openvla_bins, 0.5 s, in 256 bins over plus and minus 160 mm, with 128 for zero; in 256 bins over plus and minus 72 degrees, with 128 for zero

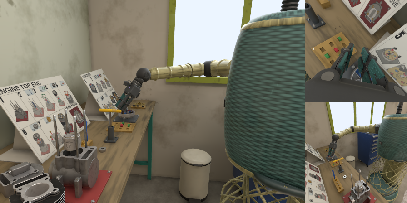R -187 28 1162, -57 81 -9, -50 -26 83, 24. Base. Camera 422, 2 -97 -24

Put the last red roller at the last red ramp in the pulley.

136 141 89 119 66 117 56 128 128 128
